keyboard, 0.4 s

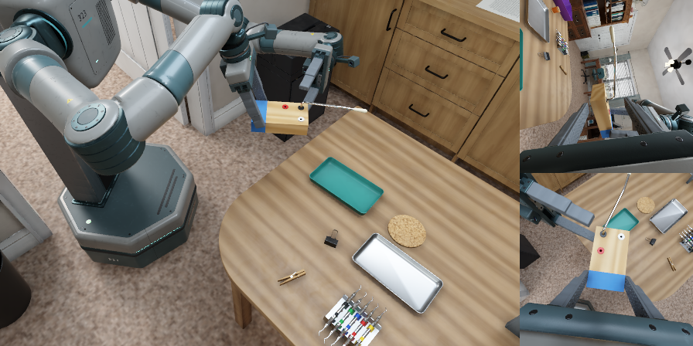R 10 642 713, 31 95 -2, -7 0 -100, 80. L 123 646 760, -39 0 -92, -2 -100 0, 80. Camera 891, 1 78 62, 100 -1 0

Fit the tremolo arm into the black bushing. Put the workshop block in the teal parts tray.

R> d52 f39 s5 e10 x10 L> d11 r2 w67 i8 q8 l3
